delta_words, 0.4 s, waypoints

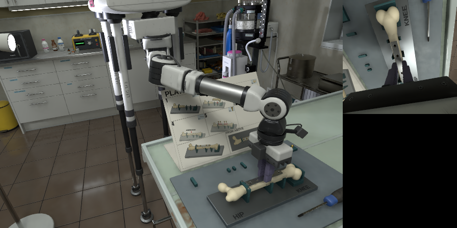R 235 466 502, -1 100 -1, 36 0 -93, 14. Base. Camera 552, -3 45 89, 100 7 0

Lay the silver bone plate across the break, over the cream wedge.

R right 1 down 4 away 1 tipaway 0 close 5 B500500500
